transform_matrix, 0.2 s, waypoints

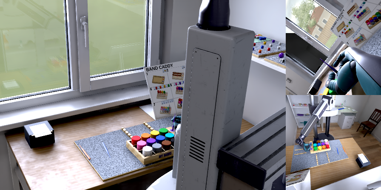R 583 -476 105, 54 83 14, 83 -55 7, 4, tips 18 31 104, 18 64 105, 7 36 87, -8 32 78, -18 32 70. Base. Camera -476 795 1000, 64 -65 -41, -70 -71 3
matrix: -0.136 0.833 0.537 0.583 -0.076 -0.549 0.832 -0.476 0.988 0.072 0.138 0.105; gripper: 0.004; thumb: 0.018 0.031 0.104; index: 0.018 0.064 0.105; middle: 0.007 0.036 0.087; ring: -0.008 0.032 0.078; little: -0.018 0.032 0.070
base: 0.000 0.000 0.000

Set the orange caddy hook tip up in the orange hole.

matrix: -0.124 0.833 0.539 0.579 -0.067 -0.549 0.833 -0.482 0.990 0.067 0.124 0.105; middle: 0.007 0.036 0.086; ring: -0.008 0.031 0.077; little: -0.018 0.032 0.071
